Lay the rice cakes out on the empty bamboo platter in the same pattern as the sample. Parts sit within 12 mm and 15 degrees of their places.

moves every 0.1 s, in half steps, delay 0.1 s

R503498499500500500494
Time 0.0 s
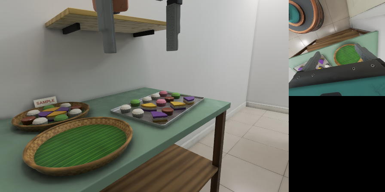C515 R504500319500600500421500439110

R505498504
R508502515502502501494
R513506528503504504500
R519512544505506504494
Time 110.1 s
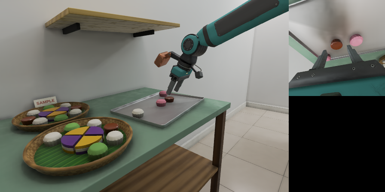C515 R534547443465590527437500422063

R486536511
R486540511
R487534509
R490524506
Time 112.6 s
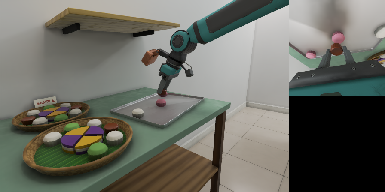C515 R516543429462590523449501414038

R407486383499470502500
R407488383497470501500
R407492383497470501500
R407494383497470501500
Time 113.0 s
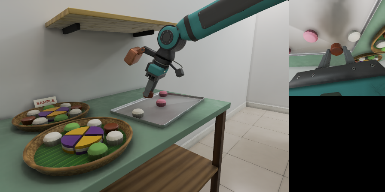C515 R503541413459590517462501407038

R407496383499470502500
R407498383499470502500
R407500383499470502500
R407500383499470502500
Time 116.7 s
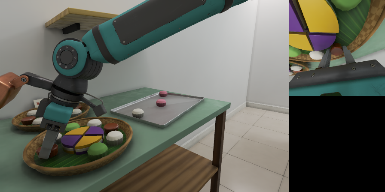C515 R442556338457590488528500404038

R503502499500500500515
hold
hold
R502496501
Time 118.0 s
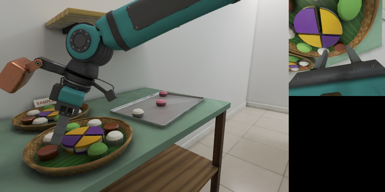C515 R451546345458590487530500405062

R589478597500490500500
R590484600500490500500
R589488602500490500500
R589492602501488498500
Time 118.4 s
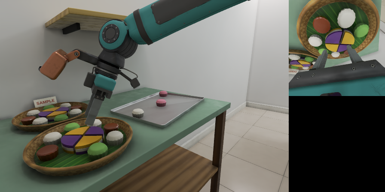C515 R464543360458589484535500406062

R590496604501488498500
R588498605501488498500
R588502605501490498500
R586504604501490498500
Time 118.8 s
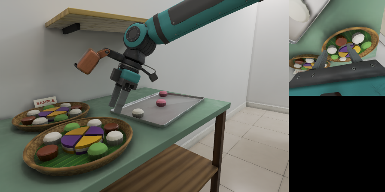C515 R479543377460590481542500409062

R582508598501490498500
R575508590500490500500
R564510576500492500500
R552510564502494501500
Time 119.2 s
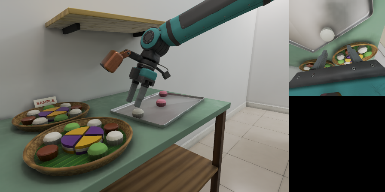C515 R492544393461590479547500412062

R539510545501496498500
R526508530
R515506516501498498500
hold
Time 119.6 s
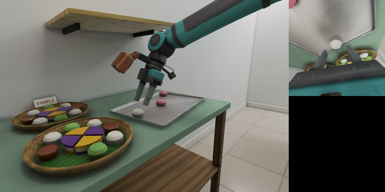C515 R498546401462590478549499413062

hold
hold
R498506499
R493516497
R487530494
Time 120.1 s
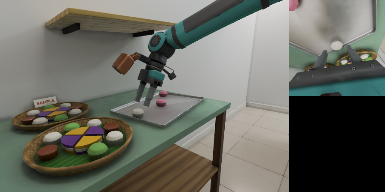C515 R498548402462590478550500413062

R483538490
R483540490
R485536489
R492524494
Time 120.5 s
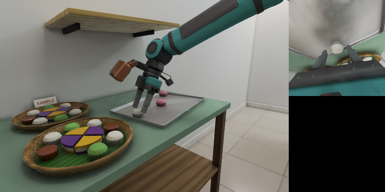C515 R495555400462590478550500413062

R495514496
hold
hold
R503498499
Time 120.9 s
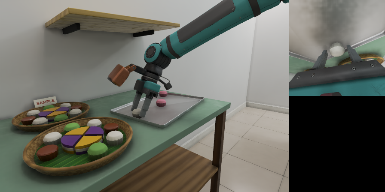C515 R494557400462590478550500413062

R503498499500500500479
hold
hold
hold
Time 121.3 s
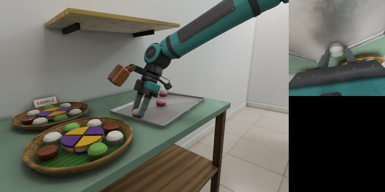C515 R494557399462590478550500413044

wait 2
R503488499
R504476497501500503497
R501456494501500503496
R498444486500500500508
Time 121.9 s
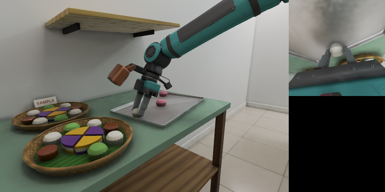C515 R494556399462590478550500413042

R483442461500494500500
R465448433500488500508
R448460403500482500500
R440470383500478500500
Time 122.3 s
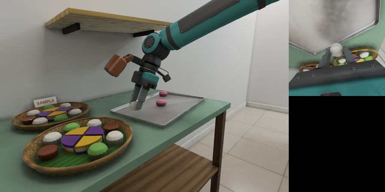C515 R491547394463590478552500415040

R435480374499476502500
R435488370499476502500
R433492369497476501500
R433496369497476501500
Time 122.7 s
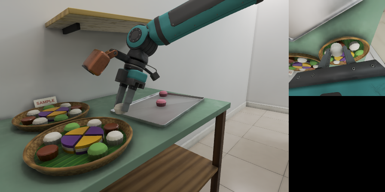C515 R481543374466590473562501422039

R433500369497476501500
R435502370499478502500
R439506376499478502500
R443508387499480502500
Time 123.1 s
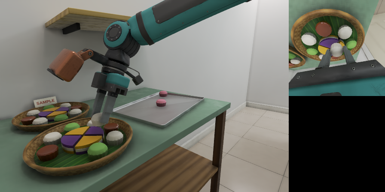C515 R468544350470590468573500432039

R451510406498482499500
R461510424498486499500
R474510443498490499500
R483508461499492502500
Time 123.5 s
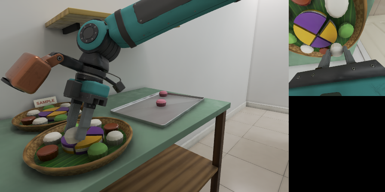C515 R460546336474590466579500439039

R492506479
hold
hold
hold
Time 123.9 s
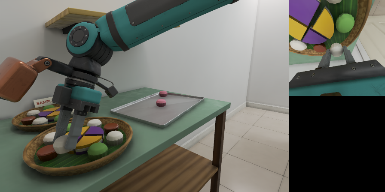C515 R457547331474590464581500442039

R503504499
R502514501
R502526501
R502534501
R503534499
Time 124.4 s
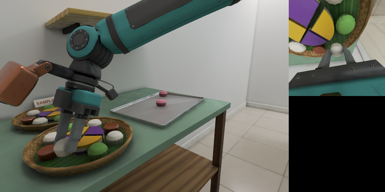C515 R457550331474590464581500442039

R503530499
R503522499
R502514501
hold
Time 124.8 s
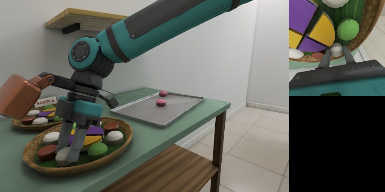C515 R457555331474590464581500442039

R503500499500500500514
R503498499
hold
hold
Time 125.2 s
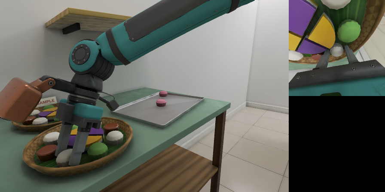C515 R457556331474590464581500442053

R502496501
R505488504
R507478508
R514462513500502500500
R516448518500506500500
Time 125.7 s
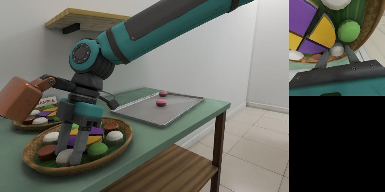C515 R458555332475590464581500442053

R519440525500516500500
R526434530500526500540
R536428537503536499540
R546424544503542499540
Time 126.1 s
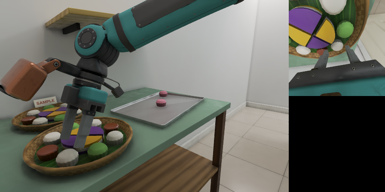C515 R461545336471590467575500434076

R554420550503546499523
R560422555503546499500
R559430554501544498500
R555440548501540498500
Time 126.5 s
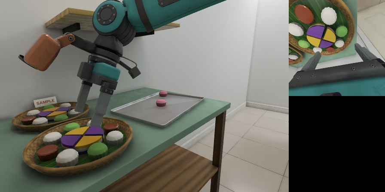C515 R468534343466591475558500419110

R546454539501534498500
R538466531503528499500
R528478524503520499500
R519484516501514498500
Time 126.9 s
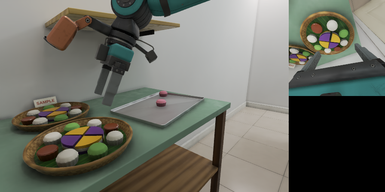C515 R476526350462591483540500408110

hold
hold
hold
hold
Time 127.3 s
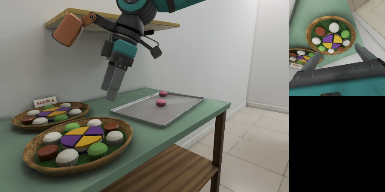C515 R478524352462591486534500406110

hold
hold
hold
hold
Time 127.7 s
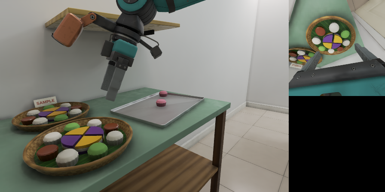C515 R478524352462591486534500406110

hold
hold
hold
hold
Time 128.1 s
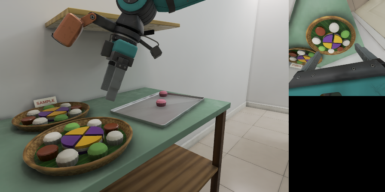C515 R478524352462591486534500406110

done
